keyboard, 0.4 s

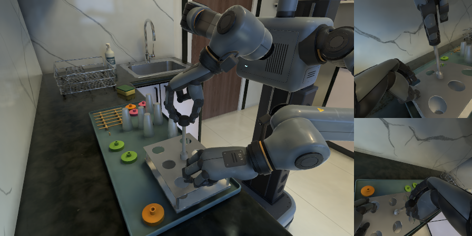R 14 235 438, 1 100 0, -95 1 31, 20, tips 17 28 123, 25 65 125, 6 65 124, -14 42 56. L 46 345 352, -38 86 34, 92 33 20, 23, tips 17 -27 124, 25 -66 125, 6 -67 124, -13 -40 67. Base. Camera 428, -1 48 88, 100 2 0

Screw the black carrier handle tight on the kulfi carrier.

R> r1 thumb -1 -18 5 index 1 10 3 middle 0 10 3 L> z6 thumb 0 -1 -1
